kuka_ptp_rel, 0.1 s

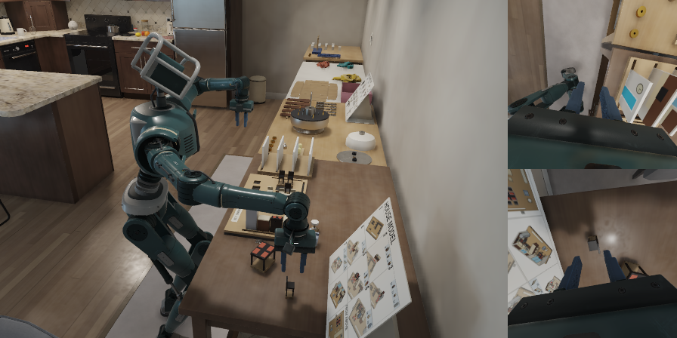R joints 100 67 -103 50 -84 90 80, 470 -613 112, 0 1 -100, -99 13 0, 41. L joints 126 80 -109 119 -77 102 -69, 350 362 188, 0 1 -100, 95 -32 -1, 30. Torso joints 372. Base. Camera 300 -1437 855, 6 89 -46, 100 -6 1

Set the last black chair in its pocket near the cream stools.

R: PTP_REL {A1 -1.58, A2 0.24, A3 -0.03, A4 0.28, A5 0.42, A6 -1.66, A7 0.24}
L: PTP_REL {A1 -0.01, A2 0.06, A3 -0.01, A4 -0.02, A5 -0.02, A6 0.00, A7 -0.07}
